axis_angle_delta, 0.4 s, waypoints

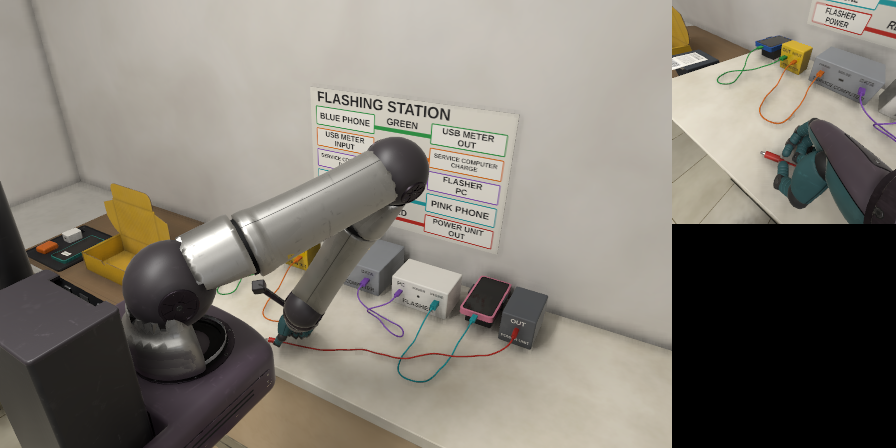R 399 132 949, -20 40 -89, 95 30 -8, 0, tips 17 36 107, 18 58 108, 6 43 74, -10 40 66, -21 40 59. Base. Camera -258 -480 1723, 73 50 -47, 56 -83 -2

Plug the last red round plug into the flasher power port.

position: 0.7 0.0 -2.2; rotation: 0.44 0.59 -0.68 0.7; thumb: 0.0 0.0 0.0; index: 0.0 -0.1 0.0; middle: -0.1 0.0 0.0; little: 0.0 0.0 -0.1
base: 0.0 0.0 0.0
